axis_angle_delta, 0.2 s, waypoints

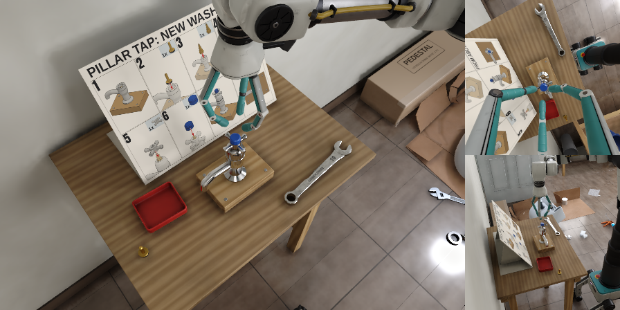R 525 -88 1068, 0 1 -100, -62 79 0, 30, tips 0 -21 200, 19 11 200, -19 11 200. Base. Camera 177 175 1633, 43 -31 -85, -59 -81 0

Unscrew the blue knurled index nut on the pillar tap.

position: 0.0 0.1 -0.3; rotation: 0.00 0.00 -1.00 17.7; gripper: 3.0; thumb: 0.0 0.0 0.0; index: 0.0 0.0 0.0; middle: 0.0 0.0 0.0
